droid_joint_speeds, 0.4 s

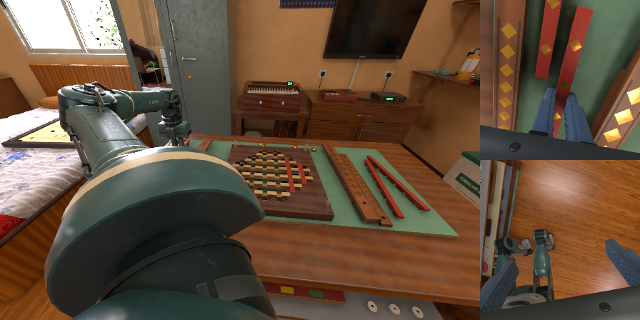R joints -7 130 35 98 -45 104 -151, 350 -328 1142, 0 0 -100, 0 -100 0, 110. L joints 68 116 -89 65 -73 77 5, 100 762 835, 0 -1 -100, 85 -52 1, 13. Torso joints 284. Base. Head 66 35. Camera 66 81 1230, 34 75 -57, 91 -41 0

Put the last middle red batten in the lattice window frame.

[0.00, 0.01, 0.00, -0.01, 0.00, 0.00, 0.00, 0.00, -0.18, 0.12, 0.60, 0.23, -0.15, 0.40, 0.24, 0.94, -0.003, 0.000, 0.000, 0.000, 0.00, 0.00]
